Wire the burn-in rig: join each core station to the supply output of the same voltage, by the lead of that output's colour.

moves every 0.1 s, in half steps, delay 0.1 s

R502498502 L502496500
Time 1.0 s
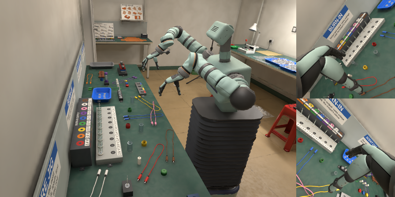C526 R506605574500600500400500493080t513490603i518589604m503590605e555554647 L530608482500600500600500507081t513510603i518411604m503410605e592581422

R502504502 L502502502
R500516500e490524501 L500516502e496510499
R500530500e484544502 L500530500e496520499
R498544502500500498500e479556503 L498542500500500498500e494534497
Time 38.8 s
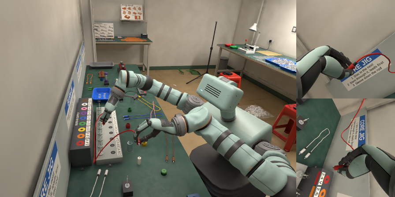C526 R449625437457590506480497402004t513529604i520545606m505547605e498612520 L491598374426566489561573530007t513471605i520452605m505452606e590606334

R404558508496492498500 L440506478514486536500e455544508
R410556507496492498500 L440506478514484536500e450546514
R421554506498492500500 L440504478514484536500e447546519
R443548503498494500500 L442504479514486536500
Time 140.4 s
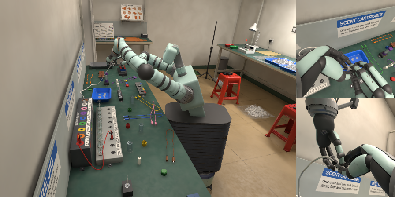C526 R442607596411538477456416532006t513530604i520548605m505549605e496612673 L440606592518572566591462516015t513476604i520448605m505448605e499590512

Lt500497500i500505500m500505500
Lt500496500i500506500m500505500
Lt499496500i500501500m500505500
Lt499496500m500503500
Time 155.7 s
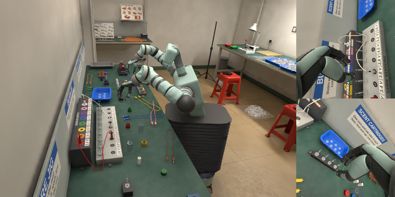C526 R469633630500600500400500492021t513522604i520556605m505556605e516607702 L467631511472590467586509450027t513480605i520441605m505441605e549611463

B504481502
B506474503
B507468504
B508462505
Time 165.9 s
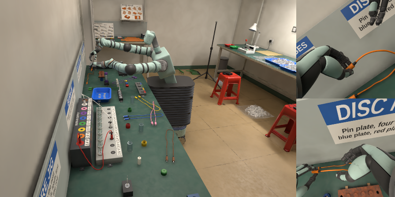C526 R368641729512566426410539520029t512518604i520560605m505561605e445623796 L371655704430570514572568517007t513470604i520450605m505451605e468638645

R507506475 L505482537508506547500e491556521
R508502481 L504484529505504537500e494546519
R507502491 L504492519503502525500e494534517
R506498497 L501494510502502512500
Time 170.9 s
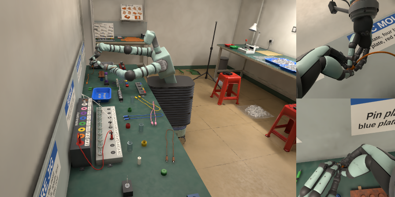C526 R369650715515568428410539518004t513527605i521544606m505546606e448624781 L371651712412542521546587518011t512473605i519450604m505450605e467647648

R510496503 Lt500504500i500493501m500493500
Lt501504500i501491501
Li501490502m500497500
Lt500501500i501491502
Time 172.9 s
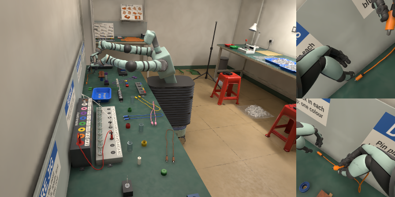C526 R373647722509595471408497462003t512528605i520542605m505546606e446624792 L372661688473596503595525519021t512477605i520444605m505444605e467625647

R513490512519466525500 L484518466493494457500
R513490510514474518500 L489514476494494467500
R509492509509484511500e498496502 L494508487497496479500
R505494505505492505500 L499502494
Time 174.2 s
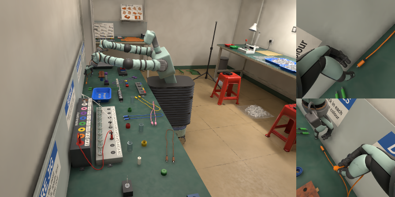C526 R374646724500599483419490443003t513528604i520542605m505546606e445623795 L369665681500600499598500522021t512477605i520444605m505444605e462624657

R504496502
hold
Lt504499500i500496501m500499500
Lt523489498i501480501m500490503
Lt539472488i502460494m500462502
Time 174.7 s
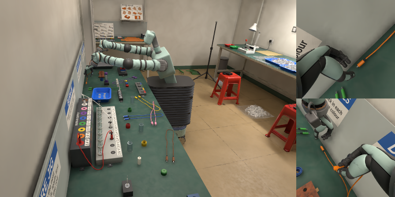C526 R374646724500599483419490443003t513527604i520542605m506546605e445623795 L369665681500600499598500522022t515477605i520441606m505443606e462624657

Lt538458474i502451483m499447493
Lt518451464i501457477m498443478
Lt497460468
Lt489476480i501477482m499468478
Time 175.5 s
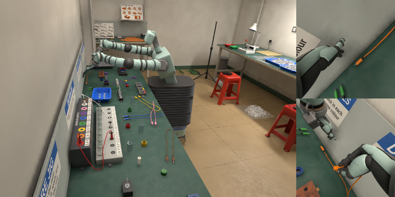C526 R375646725499599483419490443003t513527604i520542605m506546605e445623794 L371665682501600499598499522002t549416565i521402600m504402606e462625658

Ri500498499 Lt481516512i502504501m501558449
Lt485511506i502501500m500526456
Lt491505501i502499499
Lt497502500i501498498m500500494
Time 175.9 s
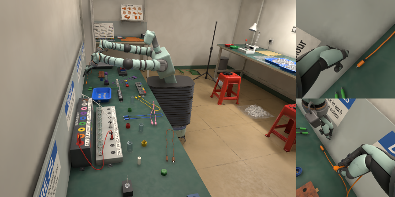C526 R374646724500599483419490443003t513527604i520542605m506546605e445623795 L369666681500600499598500522000t530432579i523410604m504467559e461625657

Li501497498m500499496
L504498502t499501500
L505508505t499501500m500499498
L507520507
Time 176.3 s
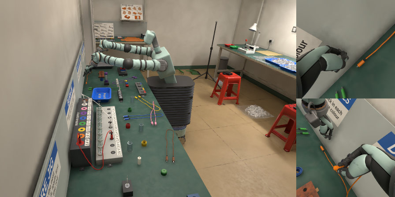C526 R374646724500599483419490443003t513527604i520542605m506546605e445623795 L369666682500600499598500522000t528434579i524411604m504466555e462625657

L507534509502500500500
L507544509
L507544509502500500500
L505540505e495518507
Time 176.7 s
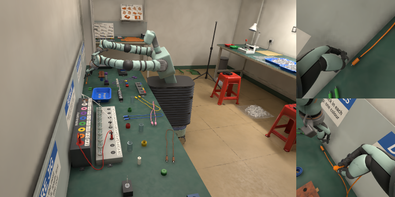C526 R374646724500599483419490443003t513528604i520542605m506546605e445623795 L370674683500600500598500522000t527434579i524411604m504466554e462629656

L504534502
L504528502
L506522503
L506514503
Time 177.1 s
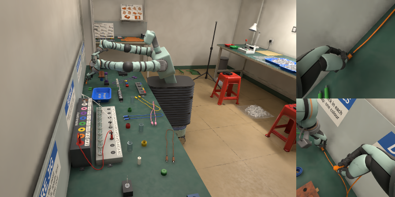C526 R374646724500599483419490443003t513528604i520542605m506546605e445623795 L370682684500600500598500522000t527434579i524411604m504466554e461632656

L512506504
L518500504
L520496505i500497498
L524496505i500497497
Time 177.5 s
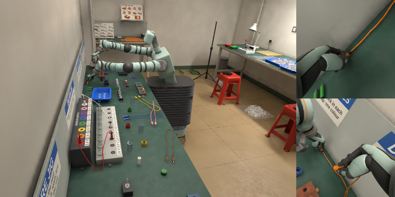C526 R374646724500599483419490443003t513528604i520542605m506546605e445623795 L373684684500600500598500522000t527434579i524410604m504466554e463632654

L526498505
L524496505i501498498
L523496507
L524496505
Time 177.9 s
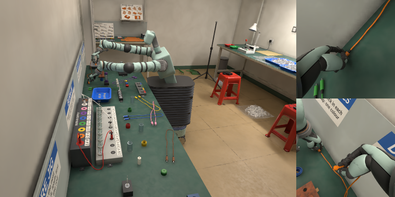C526 R374646724500599483419490443003t513528604i520542605m506546605e445623795 L377684685500600500598500522000t527434579i524407602m504466554e465631650

L526496505
L525496507
L523496507
L521494507
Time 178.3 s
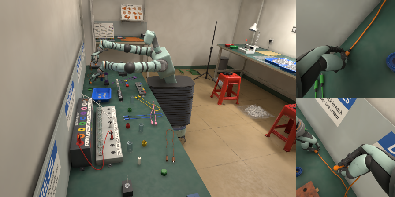C526 R374646724500599483419490443003t513528604i520542605m506546605e445623795 L382684686500600500598500522000t527434579i525407602m504466554e466630647

L518488504
L518478504
L510462503
L498454500
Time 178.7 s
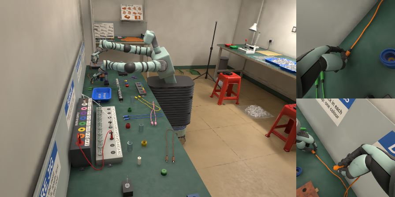C526 R374646724500599483419490443003t513528604i521542605m506546605e445623795 L385682687501600500598499522000t527434579i525407602m504466554e467628646

L481452494
L469450488
L465448488498502500500
L469450488
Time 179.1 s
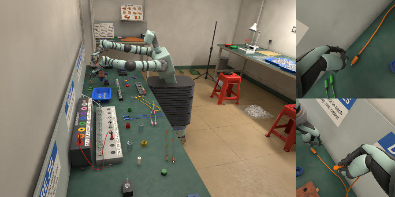C526 R374646724500599483419490443003t513528604i521542606m506546605e445623795 L380671685501600500598499522000t527434579i525407602m504466554e466624649

L477460491
L486474496
L494488497
L500494500
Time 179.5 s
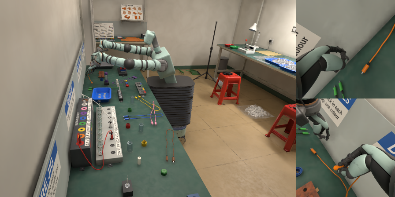C526 R374646724500599483419490443003t513528604i521542606m506546605e445623795 L375665683501600500598499521000t527434579i525407602m504466554e464623652

hold
hold
Rt502515495m499492496
Lt500507508i499501501m500501504
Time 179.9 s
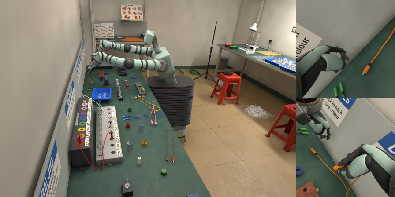C526 R374646724500599483419490443003t513528604i521542606m506546605e445623795 L375664683501600499598500521000t527434579i525407602m504466554e464623652

Lt497526521i497502502m500498524
Lt491556526i496503502m500475545
Lt489561517m501455544
Lt488552503i498502501m501447525
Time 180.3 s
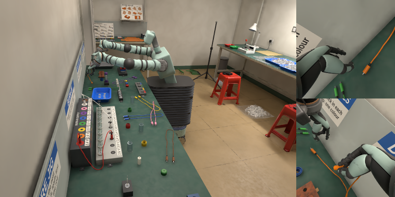C526 R374646724500599483419490443003t513528604i521543606m505546605e445623795 L375664683501600499598500521040t521481607i521410604m504446599e464623652

Lm501467506
Lm501483500
hold
Lt499498501i500502501m500501500
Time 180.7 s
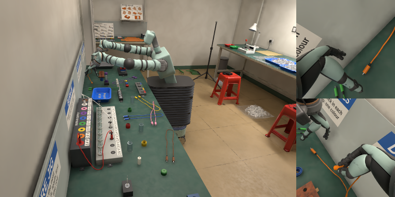C526 R374646724500599483419490443003t513528604i521543606m505546605e445623795 L375664683500600499598500521081t513510603i520410604m506411605e464623652

L500496500t500490501i500507501m500509500
L494498499498500502500t500485501i500512501m500511500
L490498499t500489500i500512500m500512500
L490496499t500493500i500511500m500512500
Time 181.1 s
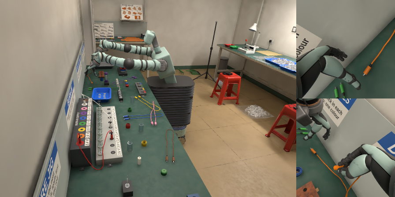C526 R374646724500599483419490443003t513528604i521543606m505546605e445623795 L373665682500600499598500521062t513498606i520423605m506423605e463624654

L496496499i500512500m500512500
Lt500498498i500512500m500512500
Lt500493499i500512500m500512500
Lt500489500i500510500m500506500
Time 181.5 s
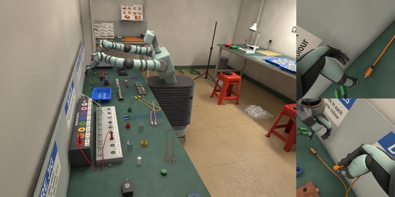C526 R374646724500599483419490443003t513528604i521543606m505546605e445623795 L372665682500600499598500521042t513492604i520437605m506438606e463624655

Lt500488500i500505500m500506500
Lt500489500i500504500
Lt500499499i500503499m500504499
Rt501514495i498496498 Lt500501500i500501500m500501500
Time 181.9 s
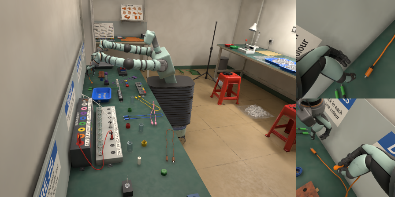C526 R374646724500599483419490443003t513528604i521543606m505546605e445623795 L372665682500600499598500521024t513481604i520444605m505444605e463624655

L503500504500496500500t500497500
L505508511500488500500t500494499i500502499m500503499
L506522517500476500500t501488498i499506499m500506498e487506527
L507538523500468500500t500499500i500500501m500500499e483508536
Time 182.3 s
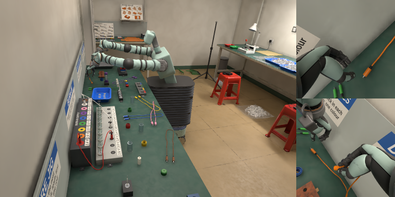C526 R374646724500599483419490443003t513528604i520542605m505546605e445623795 L372668684500600499595500530017t513476603i520446605m506447604e462624657

L507548521498472500500t500496500i500501500m500501500
L506552513500484500500t499503501i500497500m500496501
L503548504500492500500i500498500
L504536502
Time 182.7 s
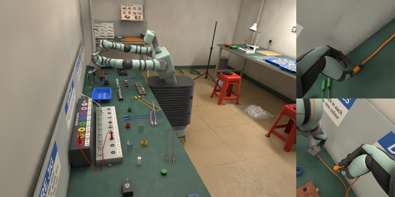C526 R374646724500599483419490443003t513528604i520542605m505546605e445623795 L373679687501600499590500544018t513476604i520445605m506445605e460628661

L504522501
L504512501t500501500
Rt501515495i499498499 L504506501
hold
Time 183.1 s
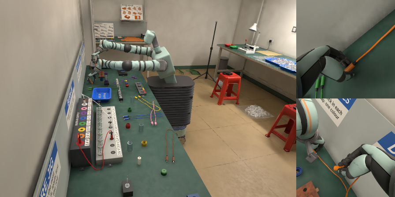C526 R374646725500599483419490443003t513528604i520542605m505546605e445623795 L373683687501600498590500544020t513477604i520444605m506444605e460630661

hold
hold
Lt500498500i500503500m500502500
Lt500496500i500505500m500504500
Lm500504500
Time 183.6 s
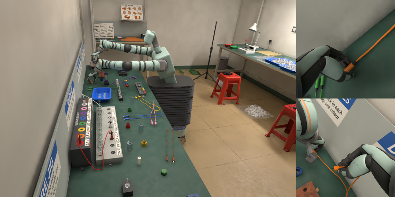C526 R374646725500599483419490443003t512528604i520542605m505546605e445623795 L373683687500600498590500544017t513475604i520446606m506445605e460630661

Lt500496500i500506499m500504500
Lt500497500i500506499m500504500
Lt500497500i500505500m500504500
Lt500501500i500499500m500505500
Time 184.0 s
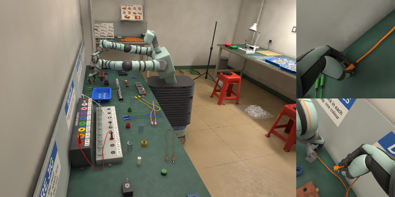C526 R374646725500599483419490443003t512528604i520542605m505546605e445623795 L373683687501600498590500544010t513473604i520451605m506450605e460630661

Lt500497499i499501499m500501499
Lt501490497i499504498m499503498
Lt502484495i499507498m499505497
Lt502484495m499506497
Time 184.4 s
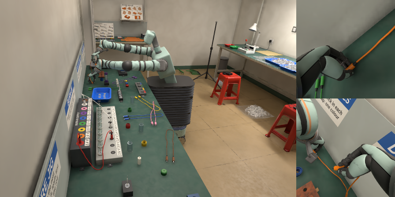C526 R374646725500599483419490443003t512528604i520542606m505546605e445623795 L373683687501600498590500544008t513471604i520451605m505451605e460630661

Li499507498m500507497
L502496500
R506492503500498502500 L502490500
R508486503501496504500 L502482502
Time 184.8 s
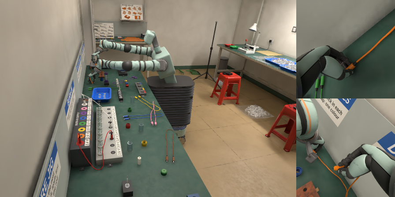C526 R374646725499599483419490442003t512528604i520542606m505546605e445623795 L373683687501600498590500544007t513471604i520451605m506451605e460630661

R509474505505494505500 L504468502
R511464507507492507500 L506452501500502502500
R515456508507488509500 L508430501499504506500
R517448508509484511500 L510412503499506508500
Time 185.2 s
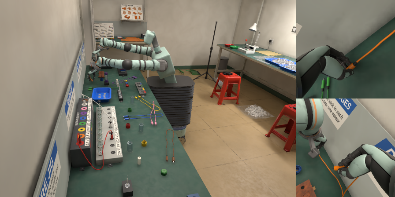C526 R376639726495599488424488437003t512528604i520542606m505546605e446620796 L373673687499600498590502543007t513471604i520451605m506451605e461625659

R517444510510482513500 L512398504499508510500e511456489
R519442510510482513500 L514388504498510512500e513452490
R519444510511482511500 L514382504496512514500e515458490
R517442510513482512500 L516378504498512514500e517456492
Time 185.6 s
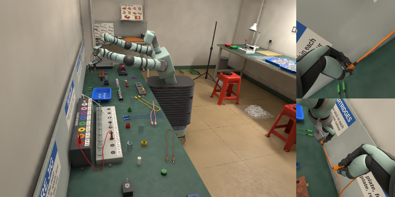C526 R378627728487599494434487426003t512528604i520542606m505546605e447614796 L375650688489599497593511536007t513471604i520451605m506451605e465614655

R517444510512484514500 L516378502498512516500
R519444510510484513500 L518378502498512516500
R523444513510482513500 L522384505498512514500
R528446520511482511500 L528392506496510514500
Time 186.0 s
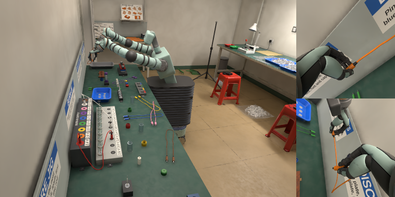C526 R382615730477597501446488417003t512528604i520543606m505546605e449608796 L378624688478597497594522527007t513471604i520451605m506451605e470605653

R539450529511482511500 L540406505496508512500
R550456539510482513500e503486553 L554420505499506508500
R562460550510482513500 L568438505499504506500
R571462559513484512500 L580452506e538474471
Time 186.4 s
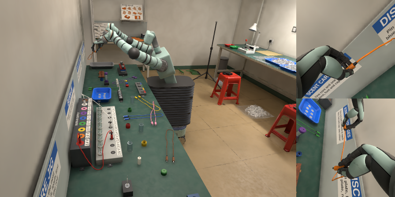C526 R391605738467594505459490409003t512528604i520543606m505546605e450604808 L389606689470595497593530522007t513471604i520451605m506451605e476599648

R578464566513484510500 L588460505
R582466569511482509500 L594466504
R580470569511482509500 L592472504
R575472564511484509500 L586472505
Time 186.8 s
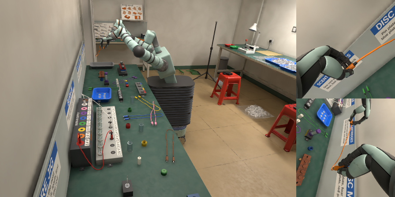C526 R408598753457590508472495404003t512528604i520543606m505546605e455602826 L409599690469595497593530522007t513471604i520451605m506451605e487593641

R564476554509486507500 L574476503
R553478545507488505500 L560480502t501486495i498508497
R538484531506492503500 L542484501
R524490519504496502500 L526490501
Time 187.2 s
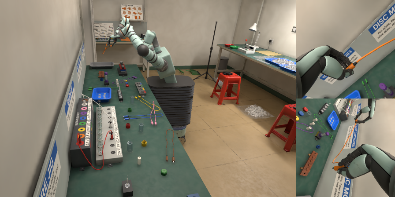C526 R419594763451587509481499402003t512528604i520543606m505546605e460600836 L422595690470595497593530522007t513471604i520451605m506451605e493590638

R511494509 L512494500
L506498501
hold
hold
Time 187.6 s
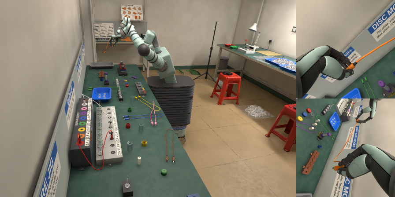C526 R420594764451586509482500402003t513528604i520543606m505546605e461600837 L423595690471596497593529522007t513471604i520451605m506451605e494590638

R504496501
hold
hold
R502496498
L502496500
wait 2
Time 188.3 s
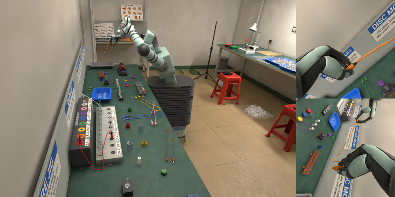C526 R420593764451586509482500402003t513528604i520543606m505546605e461600837 L423594690471596497593529522007t513471604i520451605m506451605e494590638

hold
B500502500
B500506501
B501511503
B502516504
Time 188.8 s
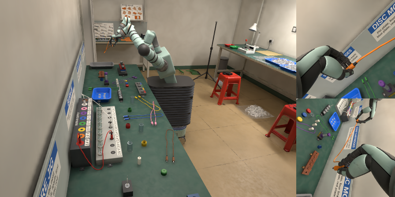C526 R420593762451587509482499402003t513528604i520543606m505546605e460600834 L424594689471596497593529522007t513471604i520451605m506451605e494590635

B502521505
B501525506
B502529507
B502533508
